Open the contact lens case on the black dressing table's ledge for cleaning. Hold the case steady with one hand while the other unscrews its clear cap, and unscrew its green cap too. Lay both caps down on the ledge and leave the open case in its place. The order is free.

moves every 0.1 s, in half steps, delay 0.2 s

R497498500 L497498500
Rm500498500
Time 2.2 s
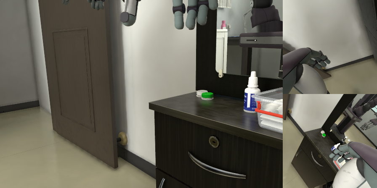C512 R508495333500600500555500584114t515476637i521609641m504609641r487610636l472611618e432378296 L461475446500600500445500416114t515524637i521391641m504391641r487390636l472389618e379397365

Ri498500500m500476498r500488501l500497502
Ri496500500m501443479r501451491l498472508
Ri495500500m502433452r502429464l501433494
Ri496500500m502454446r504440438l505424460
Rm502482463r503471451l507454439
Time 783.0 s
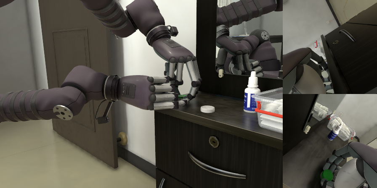C512 R526538415505600498562496422019t515528639i524560641m505563641r490536558l477536552e463470353 L523539407591512540460499592022t516486639i515433640m507465573r491467564l478467557e373543421

R492500500 L501498501500502500500t499500500i500500501
R494500500 L497498500t500502500i500498500
R496500499500500500500t498545478i495473486 L496498502500500500500
L496496502
R497498497500502500500 L496496502
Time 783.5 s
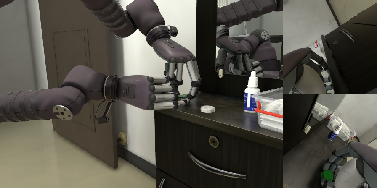C512 R526538415505600498562496422019t514528638i524560641m505564641r490536558l477536552e463470353 L523539407591512540460499592024t516487639i515431641m507465573r491467564l478467557e373543421

R497498497499506501500
R497498497499512501500
R497498497500518500500t505547477i498477488 Lt498502500i500502499
R497498497500522500500 Lt498502501
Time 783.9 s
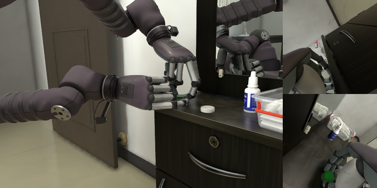C512 R526538415505600498561496421019t509526639i521557639m505563640r490536558l477536552e463471354 L522539407591513540459499591025t517487639i515429641m507465573r491467564l478467557e372544421

R497500497500522500500 Lt498503501i500503499
R497500497499518499500
Rt509548477i500477489 L502498504t499498500i501504499m500500507r500501505l500501505
Lt499499500i500499500r500501506
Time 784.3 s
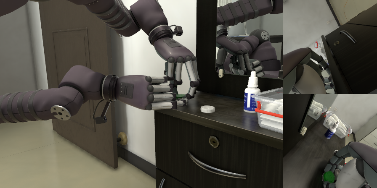C512 R527538415504600498551496414019t506525638i519557638m505563640r490536558l477536552e462474357 L522539407591513540460499591026t516488639i515430640m507465573r491467564l478467557e372545421

R494498497499502501500t511548477i499479490m499469482 Li500498501
Rt511549477i495484492 Lt498500501
Rt512548477i495489494m498468481
hold
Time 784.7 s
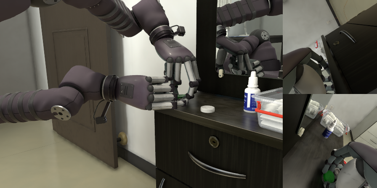C512 R527538415505600498548496412016t506526638i525550637m506563640r490536558l477536552e462475358 L522539407591512540460499591025t516487639i515429640m507465579r491468570l478468562e372544421

Rt513548477i497486493
Lt498501500
Rt506527492i498492497m498482492
R496500499t499500500i499500500m500499500
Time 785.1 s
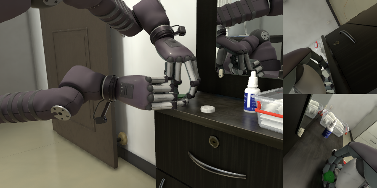C512 R527538415504600497548496412017t507526638i524552638m508563640r490536558l477536552e462475359 L522539407591513540460499591025t516487640i515428641m507465580r491468570l478468562e372544421

Rt498498500i499502500m500502500 Lt498501500
Rt498496499i499503499m501504500
Rt500490499i500508500m500507499r500499503l500499503
Rt504491500i500511501m499507499r501498506l500498505
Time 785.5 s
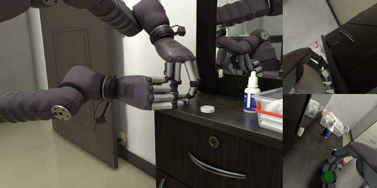C512 R527538415504600497548496412022t508524639i525555639m507565641r490536558l477536552e462475359 L522539407591513540460499591026t515488640i515428641m507465580r491468570l478468562e372544421

Rt506492501i499512502m499503500r501498506l500498505
Rt505500502i499506502m499497501r501499507l500499506 Lt501500500
Rt503503501i499500501m500494501r500498506l501499505 Lt501499500
Rl501498504
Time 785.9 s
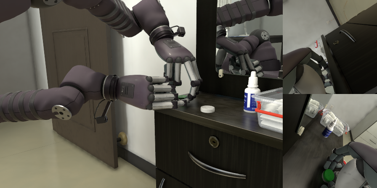C512 R526538415504600497548496412040t512514639i524566639m507572640r491534563l477534556e462475358 L523539407591512540460499592027t514488640i515428641m507465580r491468570l478468562e372544421

Ri500498500r500499503l501498503 Lt501499500
Rm499498499
hold
hold
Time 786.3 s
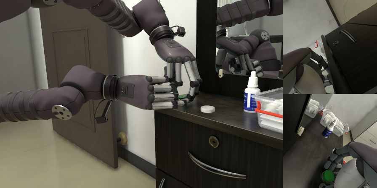C512 R527538415504600497548496412035t515517640i523567640m507567641r491532569l478532562e462475358 L523539407591512540460499592027t514488640i515428641m507465580r491468570l478468562e372544421

hold
hold
Rm500498500 Lt501498500
hold
Lt501500500i500498500
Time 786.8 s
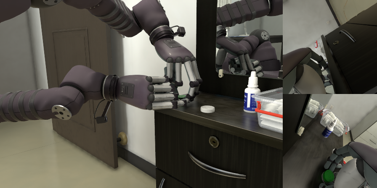C512 R527538415504600497548496412035t515517640i524567640m506567640r491532570l478531563e462475358 L523539407591512540460499592027t515488640i515428641m507465580r491468570l478468562e372544421

L496498499t501501500
L493498499
L490498499
hold
Rm501499499 L493498499
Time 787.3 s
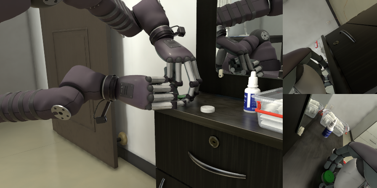C512 R527538415504600497548496412034t515517640i524567640m506566641r491532570l478531563e462475358 L522539407591512540460499592029t515490640i515426641m507465580r491468570l478468562e372544421

Rm500501500 L494498500
Rm500501500
hold
Lt499500500
